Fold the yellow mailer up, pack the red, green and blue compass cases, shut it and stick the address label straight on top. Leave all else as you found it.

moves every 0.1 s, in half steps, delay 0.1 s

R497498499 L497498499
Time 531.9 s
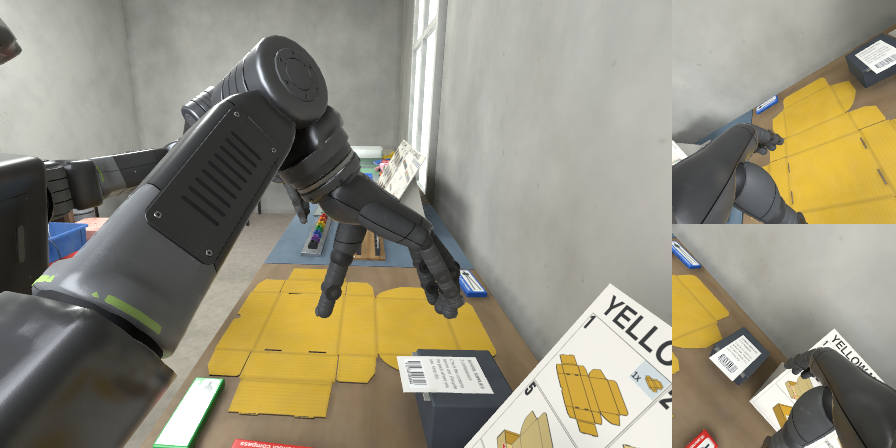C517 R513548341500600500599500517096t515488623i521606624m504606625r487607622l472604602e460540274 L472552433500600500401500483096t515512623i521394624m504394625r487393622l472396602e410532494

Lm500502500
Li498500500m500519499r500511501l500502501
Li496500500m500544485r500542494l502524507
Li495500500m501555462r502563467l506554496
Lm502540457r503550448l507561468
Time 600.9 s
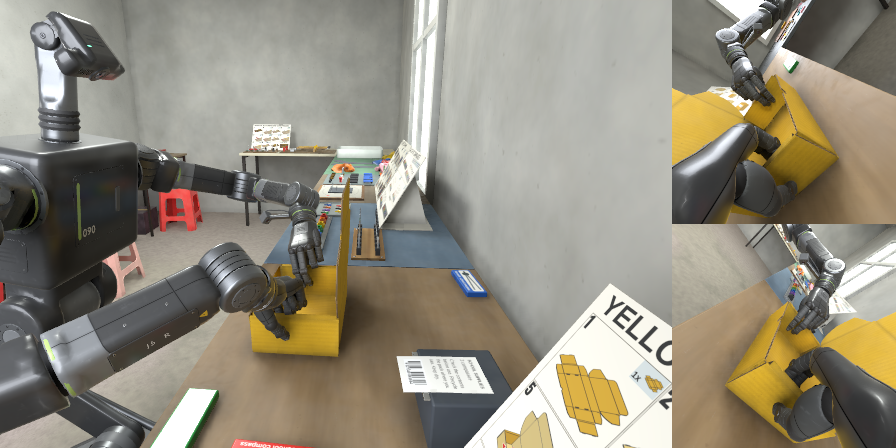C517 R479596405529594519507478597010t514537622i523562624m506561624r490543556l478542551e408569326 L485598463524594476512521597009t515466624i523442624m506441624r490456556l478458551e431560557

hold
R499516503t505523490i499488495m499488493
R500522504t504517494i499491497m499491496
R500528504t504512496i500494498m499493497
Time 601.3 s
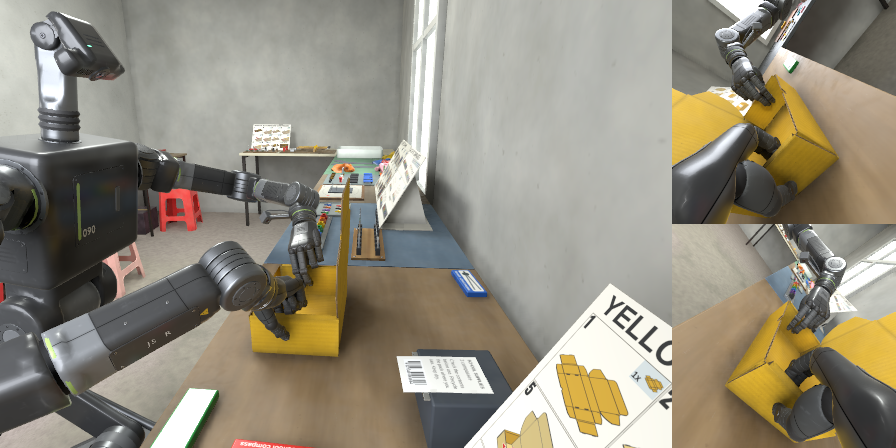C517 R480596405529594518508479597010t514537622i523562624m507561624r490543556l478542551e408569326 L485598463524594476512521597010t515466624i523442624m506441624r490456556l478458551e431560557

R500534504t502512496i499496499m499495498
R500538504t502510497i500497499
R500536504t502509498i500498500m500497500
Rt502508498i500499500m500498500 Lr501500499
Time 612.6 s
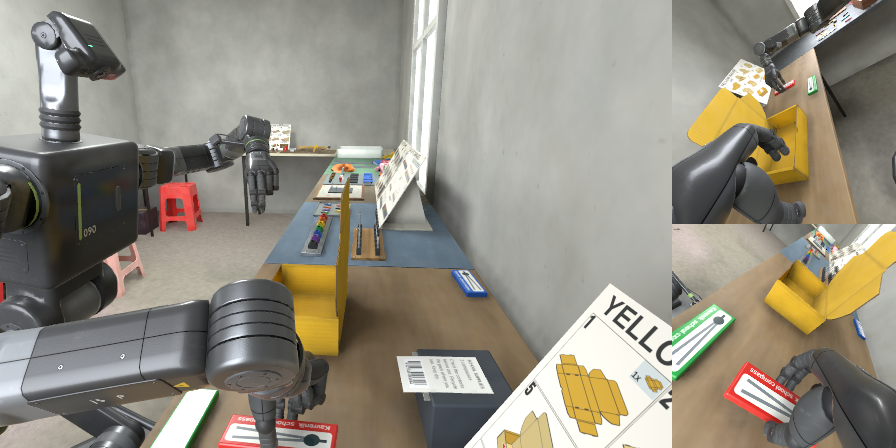C517 R484591347500600500515500599043t515515624i524572625m506572625r490541559l479540553e409555321 L454559486505599484474517595060t515491624i523416626m506416625r490460566l479461559e404538577

R478446573500538500500r500501498l500501499e467484477
R471468595500548500500
R469480609500554500500
R471488617502558499500
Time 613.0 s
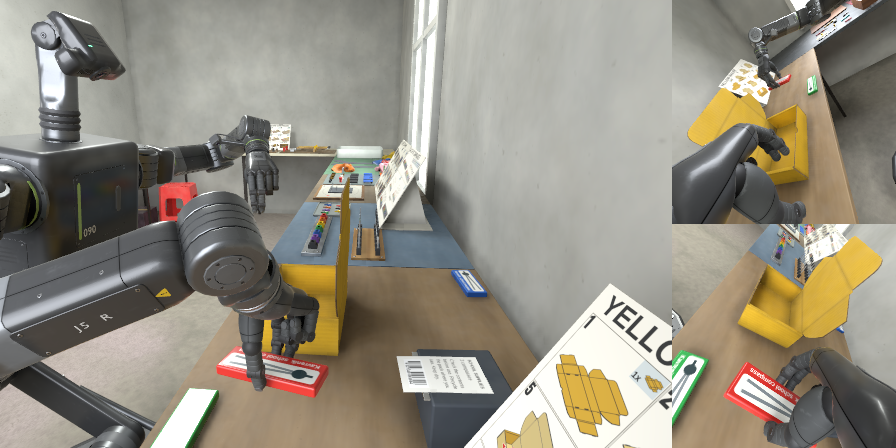C517 R481578361500600499539501592043t515515624i524572625m506572625r490542556l478541551e404551317 L454559486505599484474517595060t515491624i523416626m506416625r490460566l479461559e404538577

R477490619502558499500
R481494619503558501500
R491496620503558501500
R500498620502560499500
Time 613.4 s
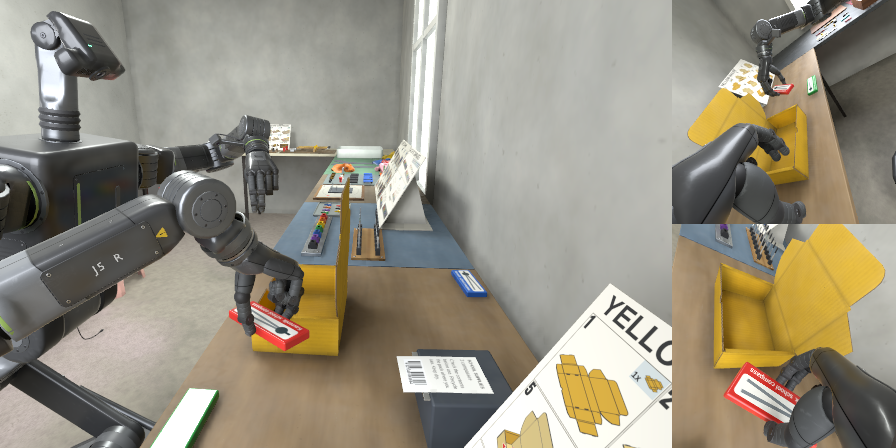C517 R476577386500600499573501568043t515515624i524572625m506572625r490542556l478541551e405552318 L454559486505599484474517595060t515491624i523416626m506416625r490460566l479461559e404538577

R511498619502560499500
R519498617502560499500t503525495r499501499e606502598
R526498617500560500500
R530498616500558500500
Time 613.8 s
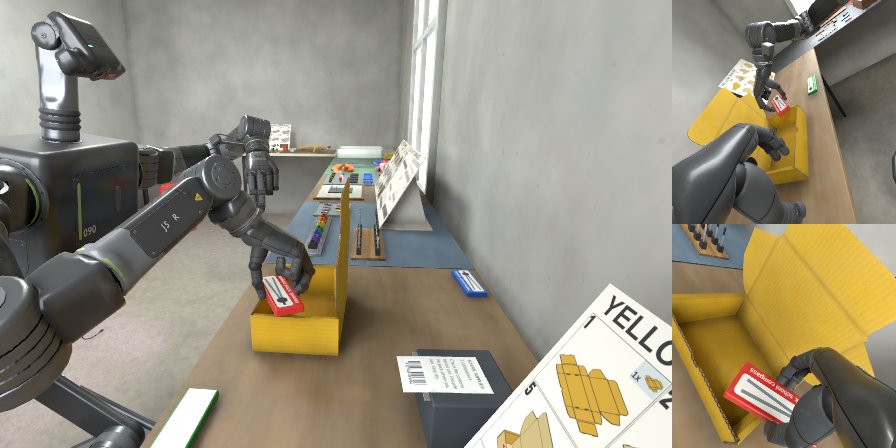C517 R479577411500600500595500532043t515515624i524572625m506572625r490542556l478541551e425554334 L454559486505599484474517595060t515491624i523416626m506416625r490460566l479461559e404538577

R530498616500558500500 L497498499
R523498590499546498500
R509498543499524498500
R501498506
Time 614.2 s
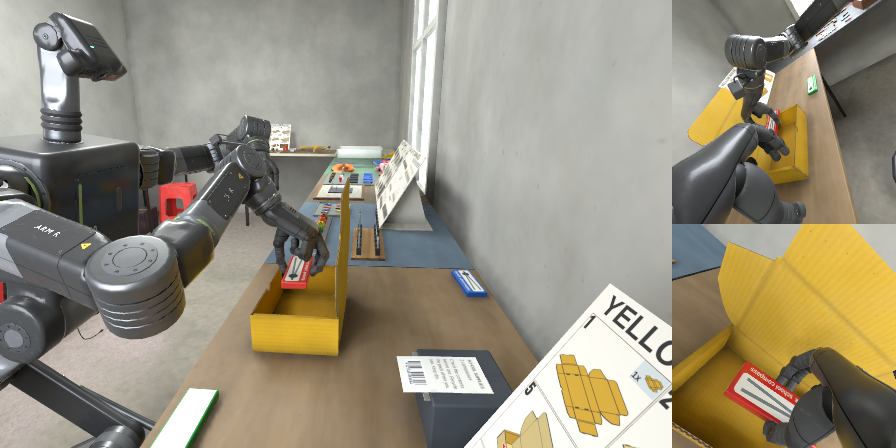C517 R485577434500600500600500493043t516514625i524572625m506572625r489543556l478542551e443553362 L454559487505599484474517595060t515491624i523416626m506416625r490460566l479461559e404539577

hold
hold
hold
R502530499
